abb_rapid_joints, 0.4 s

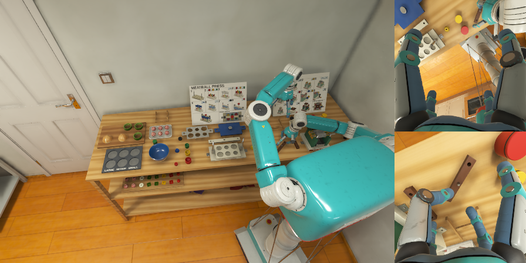R joints 44 36 -51 99 53 -89 47, 453 -171 88, 12 7 -99, 97 20 13, 31, tips 0 -22 123, 71 0 123, 0 22 124, -71 0 123. L joints 109 16 -71 59 -75 99 -23, 468 -40 418, 1 0 -100, -1 -100 0, 126, tips 0 73 123, 73 0 123, 0 -73 123, -73 0 123. Torso joints 597. Base. Camera -182 633 1211, 62 -19 -76, -34 -94 -4
T_ROB_R: MoveAbsJ [43.6,36.4,-51.4,99.2,52.7,-88.7,47.0], vmax, fine, tool0;
T_ROB_R: g_MoveTo 30.7;
T_ROB_R: Set_thumb [0.0,-22.1,123.5];
T_ROB_R: Set_index [71.2,0.0,123.5];
T_ROB_R: Set_middle [0.0,22.0,123.5];
T_ROB_R: Set_ring [-71.5,0.0,123.5];
T_ROB_L: MoveAbsJ [109.4,16.1,-71.3,59.0,-74.9,99.3,-23.2], vmax, fine, tool0;
T_ROB_L: g_MoveTo 126.1;
T_ROB_L: Set_thumb [0.0,72.7,123.1];
T_ROB_L: Set_index [72.8,0.0,123.1];
T_ROB_L: Set_middle [0.0,-72.8,123.1];
T_ROB_L: Set_ring [-72.8,0.0,123.1];
Set_torso [596.7];
Set_base [0.0,0.0,0.0];

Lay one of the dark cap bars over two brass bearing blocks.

T_ROB_R: MoveAbsJ [49.2,32.1,-56.2,88.1,57.6,-90.9,30.6], vmax, fine, tool0;
T_ROB_R: g_MoveTo 30.9;
T_ROB_R: Set_index [71.1,0.0,123.5];
T_ROB_R: Set_middle [0.0,22.2,123.7];
T_ROB_R: Set_ring [-71.4,0.0,123.5];
Set_base [0.1,0.0,0.0];
